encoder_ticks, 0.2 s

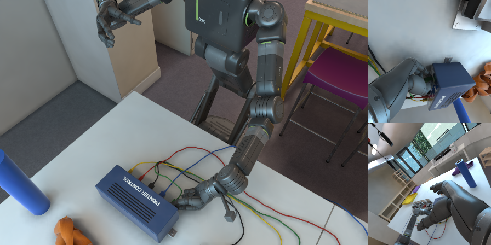R joints 51 42 -23 121 -103 52 -98, 439 -64 427, -4 98 -19, 99 6 9, 96, tips 15 -12 123, 21 106 124, 4 106 125, -13 107 122, -28 104 102. L joints 46 29 -14 48 71 -69 122, 666 314 47, 71 -69 -12, 13 -3 99, 0, tips 13 -42 122, 15 -64 127, 7 -46 63, -10 -43 56, -22 -42 51. Torso joints 392. Base. Camera 915 598 953, -46 -42 -78, -64 76 -3
2632,2523,1791,3428,878,2636,936,96,15,-12,123,21,106,124,4,106,125,-13,107,122,-28,104,102,2573,2374,1883,2594,2851,1268,3432,0,13,-42,122,15,-64,127,7,-46,63,-10,-43,56,-22,-42,51,392,0,0,2048

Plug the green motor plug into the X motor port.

2632,2523,1791,3427,879,2635,934,96,15,-12,123,21,106,124,4,106,125,-13,107,122,-28,104,102,2586,2370,1886,2586,2853,1275,3427,0,18,-63,111,22,-26,109,7,-45,63,-10,-43,56,-21,-42,51,392,0,0,2048
